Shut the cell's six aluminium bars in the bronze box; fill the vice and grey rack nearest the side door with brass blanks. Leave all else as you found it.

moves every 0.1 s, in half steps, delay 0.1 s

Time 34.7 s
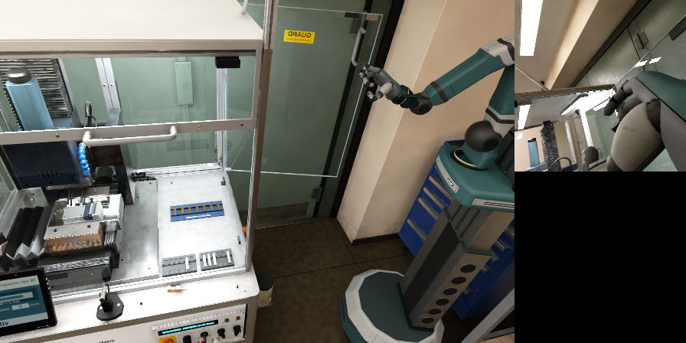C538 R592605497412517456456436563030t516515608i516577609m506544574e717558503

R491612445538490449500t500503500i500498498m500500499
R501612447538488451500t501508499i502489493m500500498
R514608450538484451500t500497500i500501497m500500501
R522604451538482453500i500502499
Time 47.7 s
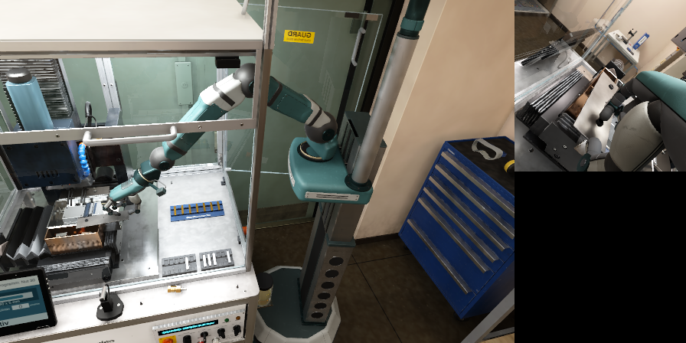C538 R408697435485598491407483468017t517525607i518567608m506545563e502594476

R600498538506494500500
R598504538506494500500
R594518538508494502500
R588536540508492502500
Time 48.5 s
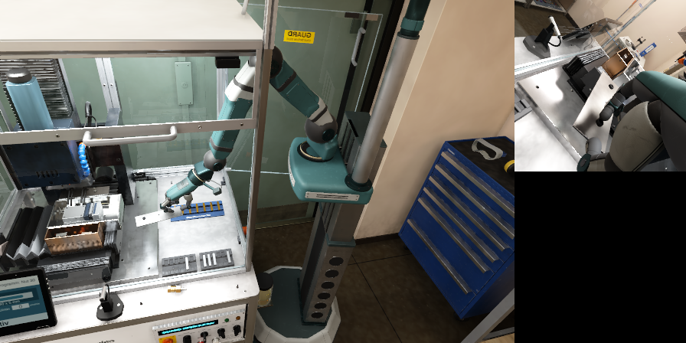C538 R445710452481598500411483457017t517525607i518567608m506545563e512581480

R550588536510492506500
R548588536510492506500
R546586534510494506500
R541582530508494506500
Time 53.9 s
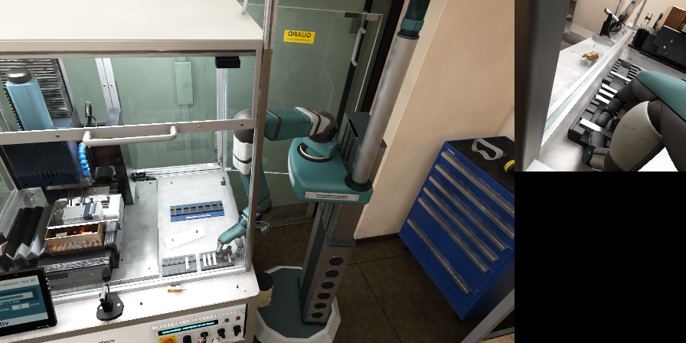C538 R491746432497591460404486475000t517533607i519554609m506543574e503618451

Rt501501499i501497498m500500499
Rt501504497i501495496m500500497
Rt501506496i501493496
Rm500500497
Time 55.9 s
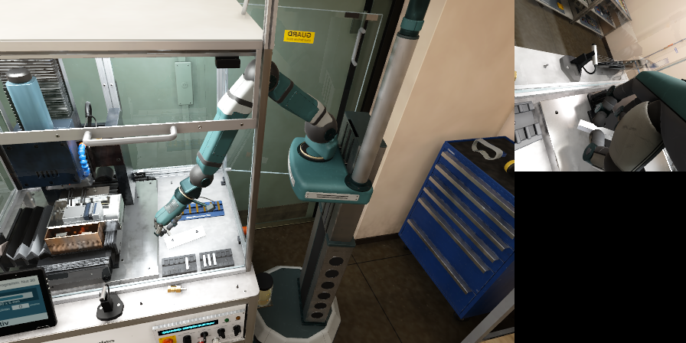C538 R435710431474595514432492427000t518535606i522552609m506545563e510588470

R386446499537466514500
R386448497537464512500
R388452497535466513500t502507497
R392460495531468513500
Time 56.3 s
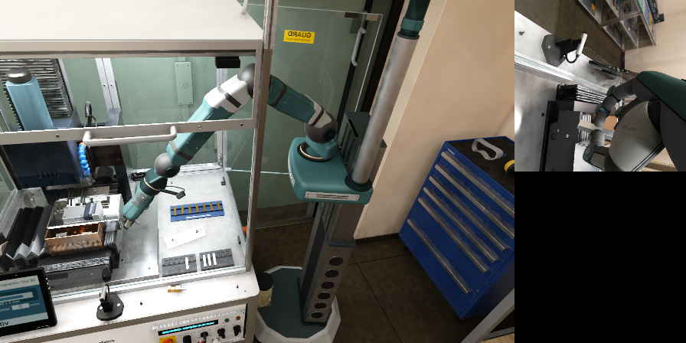C538 R410698431459586530453509412000t518535606i522552609m506545563e505592471

R399474488527472513500
R405488484521476513500
R411500482517480515500
R417508482513482515500
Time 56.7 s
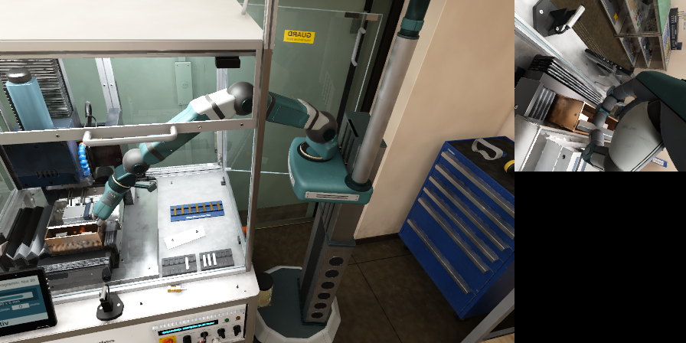C538 R388693428446576536470523407000t518535607i522552609m506545563e497606470

R425516481511486516500
R435524483507488516500
R453536488501494516500
R472540493497498516500t503507496i499492494
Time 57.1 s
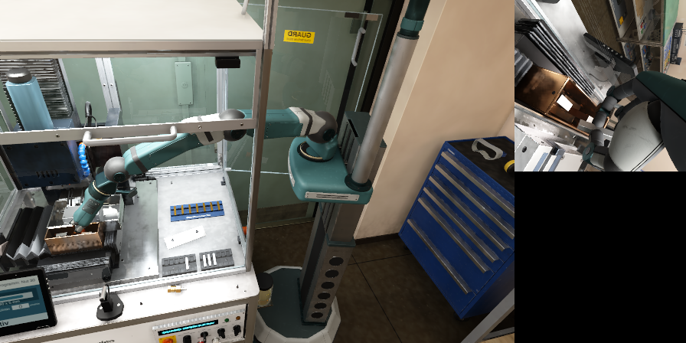C538 R373697425435567535477527406000t518534607i522552609m506545563e490627468

R488528497494500510500
hold
hold
hold
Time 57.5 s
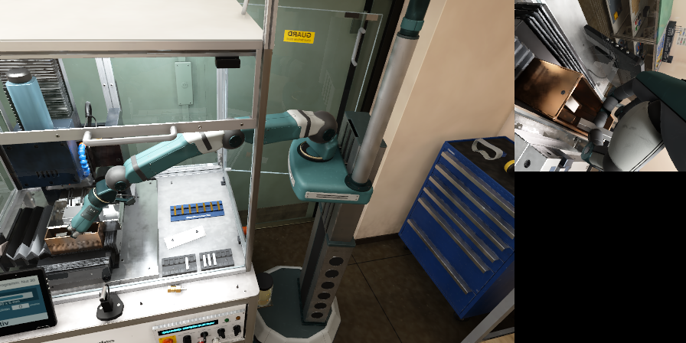C538 R370701424431565534476523406000t519534606i521552608m506545563e489635468

R500498498t501506497i499494496
Rt500502499i499498499
R500496500t500499500i500501500
R506494502t500496501i501503500
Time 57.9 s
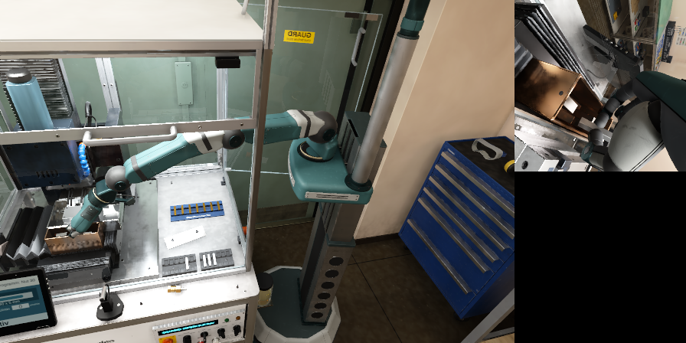C538 R370701424431565534476523406000t519534607i520553609m506545563e489635467

R532490503492506496500t500494501i501504500
R562484505484512495500t499494501i499509499m500499505
R582482508480516493500t499500499i499507499m500498507
R597482512477518489500t499504499i498504500m500498507
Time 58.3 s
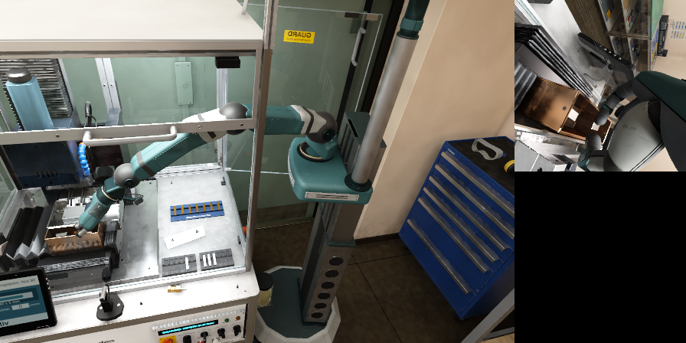C538 R379699425435568532471516406009t519528608i521560608m506544566e492622468

R609484513473522485500i498500500m500500506
R621490513469526483500m500501504
R625502513465528483500m500501503
R616522509463530482500
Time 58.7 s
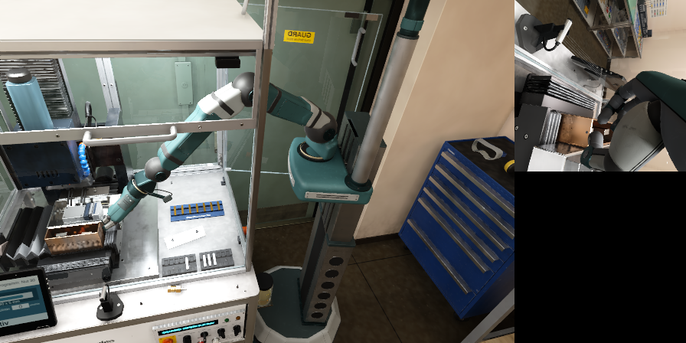C538 R403697427447580526456500410005t518532607i518562608m506543573e501598470

R610542505461530482500
R604554503461530482500
R602558504461530482500
R602558504459530480500
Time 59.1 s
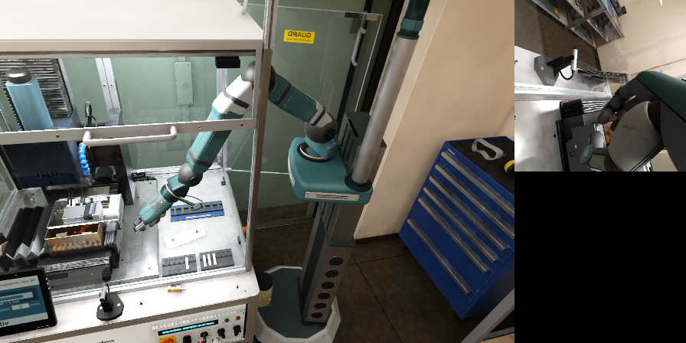C538 R427706428462592511437483424005t518533606i518562608m506543574e508589470

R602558504459530480500
R602560502459528480500
R604560503461526480500
R606562503461526480500
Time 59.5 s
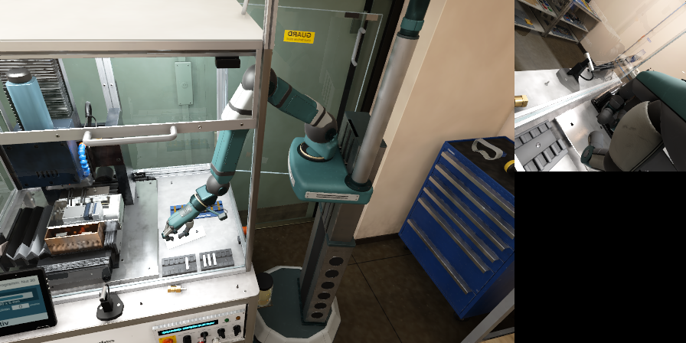C538 R450718428475596489419474447005t518533606i518562608m506543574e509591467

R604562503459526480500
R604566503459524478500
R596570502463520478500
R568574501475514485500
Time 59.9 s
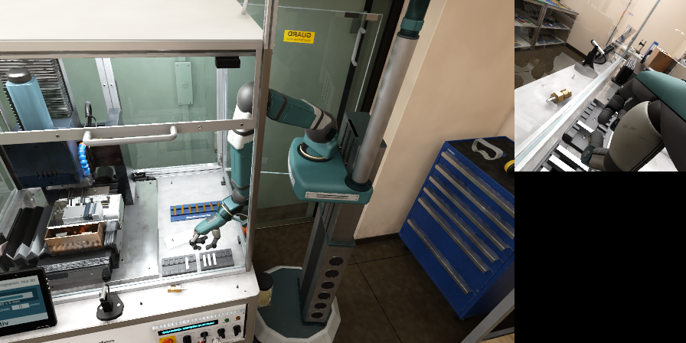C538 R472732428486593465408475471005t518533606i518562608m506543574e506601460

R534570501486506493500
R514544499494502496500
hold
R502500500
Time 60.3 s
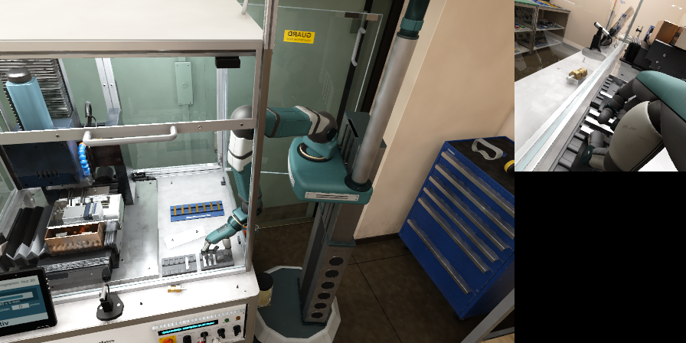C538 R479743428489590457405478478005t518532607i518562608m506543574e502616453

R500500500
R498502500
R498508500
R500514500
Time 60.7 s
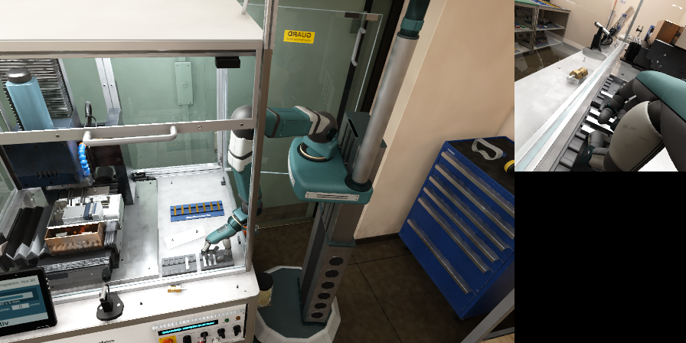C538 R479743428490590457405478477005t518532607i518562608m506543574e502616453

R498516500
R496512498
hold
Ri499501502
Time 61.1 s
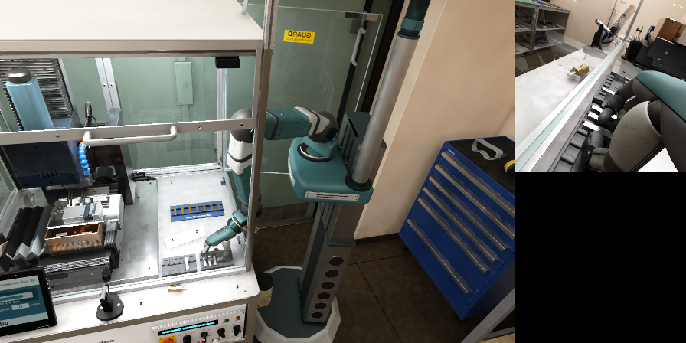C538 R479745428489590457405478477004t518532606i519560606m506543574e501619453

Ri499502503
R500506502
Rt500505500i500498503
Ri500497502
Ri500497502
Rt500498500i500496501
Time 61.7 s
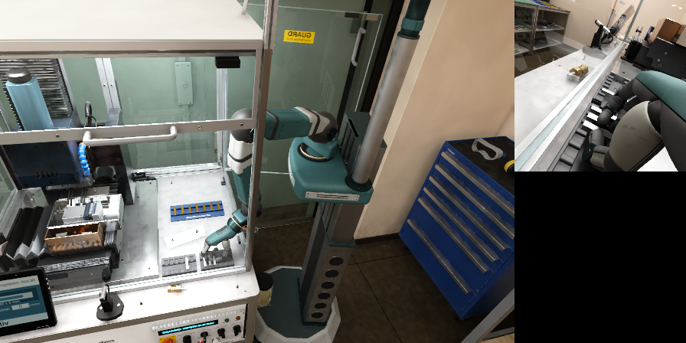C538 R479745428489589457405477478000t518536607i519558607m506543574e501619453

hold
Ri500496501
Rt500502499i500501501
Rt500505498i500500499m500500498
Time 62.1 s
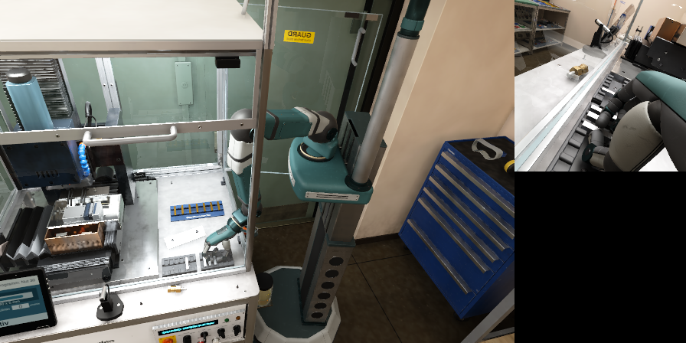C538 R479746428489590457405477478000t518534607i519554607m506543574e501619453

R502504498m500500497
R500500498t500505498i500498500m500500497
R500494500i500497500m500500497
R500488500t501505497m500500497
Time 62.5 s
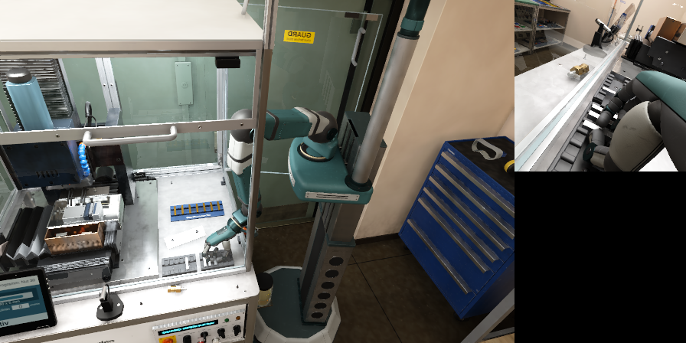C538 R479746428489590457405478477000t518535606i519555606m506544571e501619453

R496478500502500500500i501496498m500500497
R480450499508496504500t500503499i500497499m500500497
R458428500518490509500m500500497
R430426501531484513500i501497498m500501498
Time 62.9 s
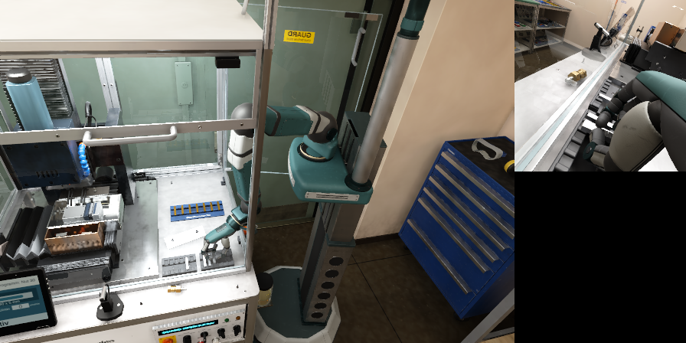C538 R477740428489591459406478476000t518536606i519555608m507544567e503612455

R406434500539478516500
R396438499541476516500t501504499i501496498
R396440501543474516500t501505498m500500499
R398440502543472514500i501495498m500500498
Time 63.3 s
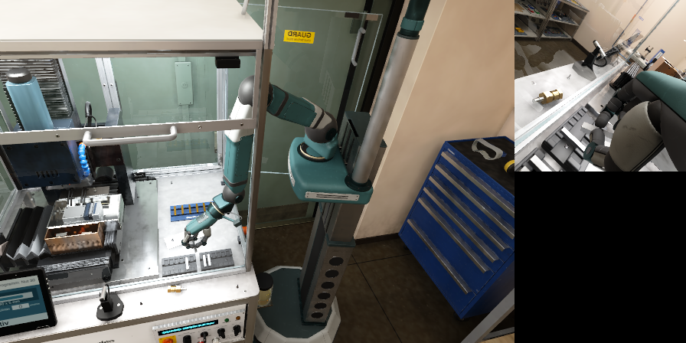C538 R462727428484596478412476459000t518536606i519555607m507544565e507596463

R398442504541472514500t501506497i501494497
R398442502541470514500t501507497i501494496
R396444503541468512500t501507496i501493495
R400444502541468512500m500501499
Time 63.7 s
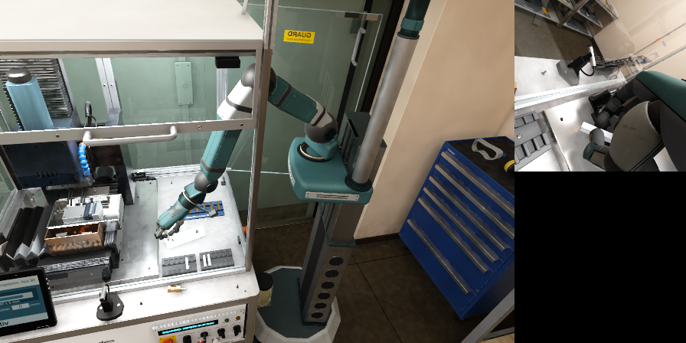C538 R437714429474596506427485433000t518536607i520554608m507545564e508590469

R400444504539466512500
R402446504538466510500
R400448502538466508500
R400452498536466510500
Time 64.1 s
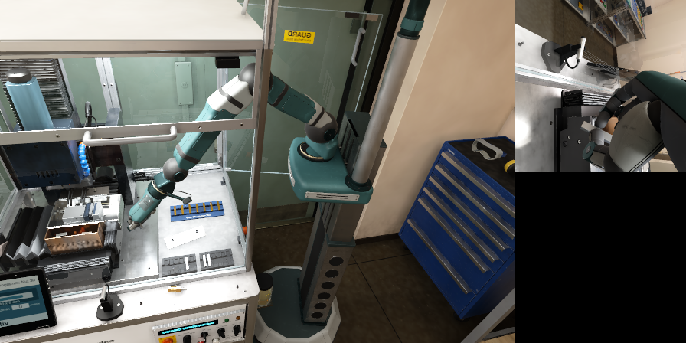C538 R415702430462589526447502415000t518536607i520554607m507545563e505592471

R402464496534466511500
R405482490530468511500t500508495i500495498
R411498486525472511500
R421512483518476509500
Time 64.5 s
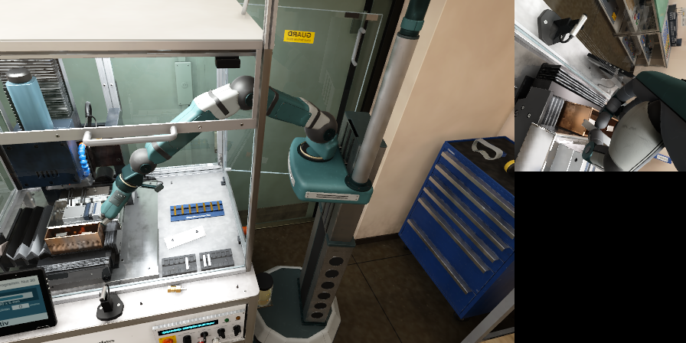C538 R394694429449578536469522408000t519535608i520552605m507545563e498604470

R435524485514482507500
R453536488508490506500
R472540493t500509495i500497500
R488526497
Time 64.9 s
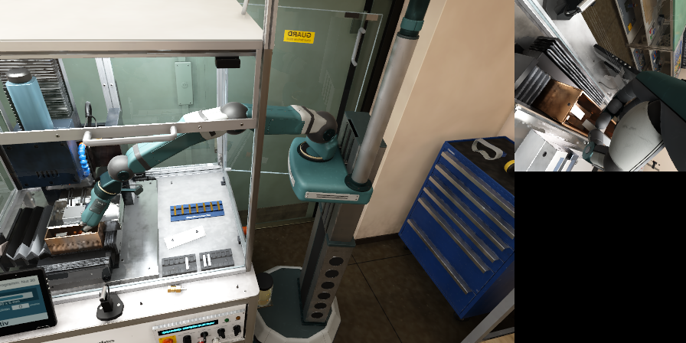C538 R380698426440571537480532407000t518535608i520552605m507545563e491624468

R496510498t500508495i500498501
Rt500506496i500500501
R502500500t500505496i500501501m500499501
Ri500500501
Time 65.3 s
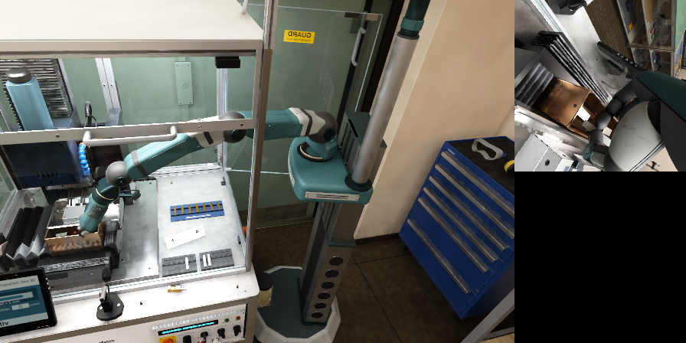C538 R378702426440571537480531407000t518535608i519553606m507545563e490629467

Rm500499502
Ri500497499
hold
Rt500503499i501496498
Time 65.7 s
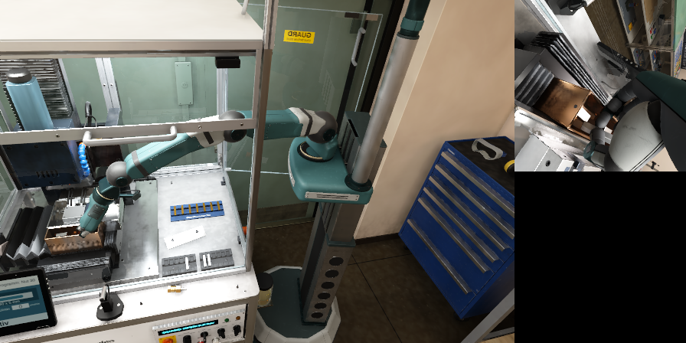C538 R378702426440571537480531407000t518537606i519555608m507544564e490628467

R500498500
hold
hold
hold
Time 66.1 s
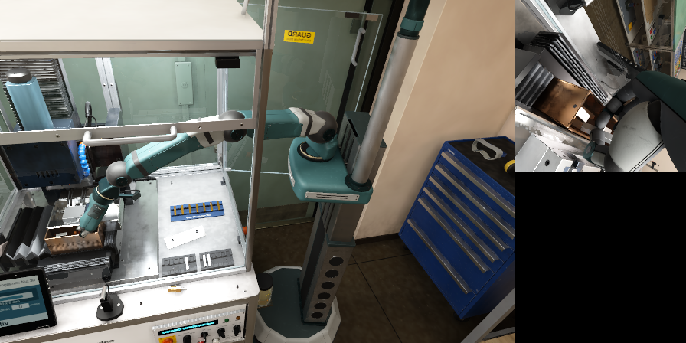C538 R378701426440571537480531407000t518536606i519555608m507544565e490628467

R500498502t500502499i500498499
Rt501500500i499500500
R500494500t500498500i500502500
R506492500498502500500t500495500i500505500
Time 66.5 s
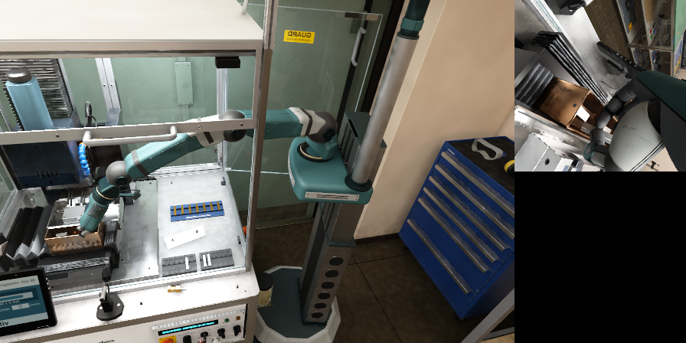C538 R378701426440571537480531407000t518536606i519555608m507544565e490628467

R536486502490510496500t500496500i500507500m500500501
R574482505482520491500t500498500m500499505
R600478508474528489500i499502500m500500506
R614482507469534485500m500500506
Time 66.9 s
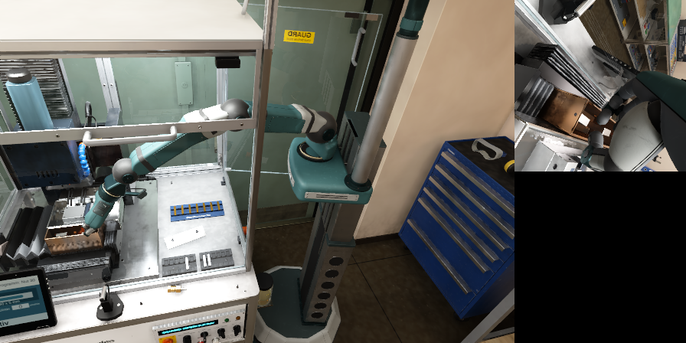C538 R386699426444575536474525407005t518532606i519561608m507544566e494615468

R620494507465536483500m500500505
R616514505463538486500m500500502
R610534505461538488500m500500502
R606550503461538488500
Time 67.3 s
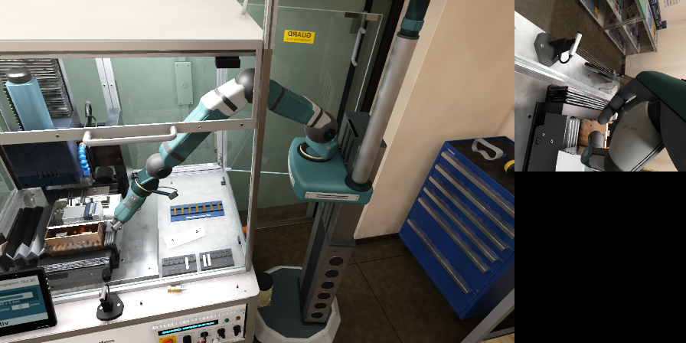C538 R411698427460587528451506413005t518532606i518562608m507543573e505594470

R604558501459536486500
R602562502459536488500
R600562502459534488500
R602564502459532486500
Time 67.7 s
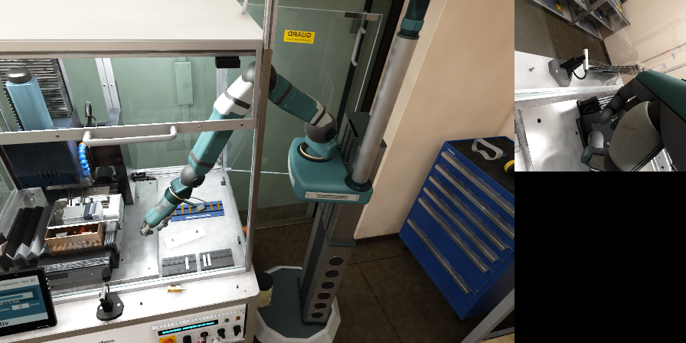C538 R434710427473596509430487430005t518532606i518562608m507543574e509589469

R604564501457532486500
R604566501457530484500
R604566501457528484500
R604570501455526482500
